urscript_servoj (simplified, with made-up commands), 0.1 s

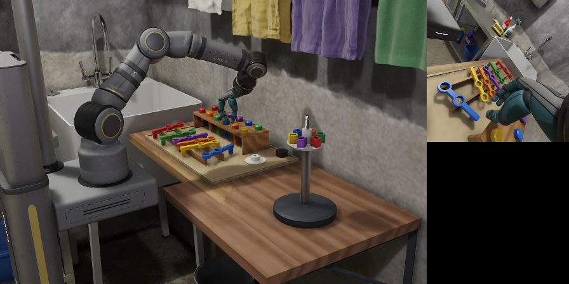R joints -19 41 -37 77 55 93 -130, 499 53 136, 0 0 -100, -26 97 0, 19, tips 13 23 105, 18 55 105, 4 55 105. Torso joints 502. Base. Camera -320 -1280 632, 46 82 -34, 86 -51 -3
servoj([-0.3271, 0.7209, -0.6447, 1.3452, 0.9562, 1.6178, -2.2637])
rq_move(195)
set_thumb([0.013, 0.023, 0.105])
set_index([0.018, 0.055, 0.105])
set_middle([0.004, 0.055, 0.105])
set_torso([0.502])
set_base([0.000, 0.000, 0.0000])

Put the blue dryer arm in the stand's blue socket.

servoj([-0.3263, 0.7333, -0.6385, 1.3569, 0.9611, 1.5995, -2.2775])
set_thumb([0.013, 0.023, 0.104])
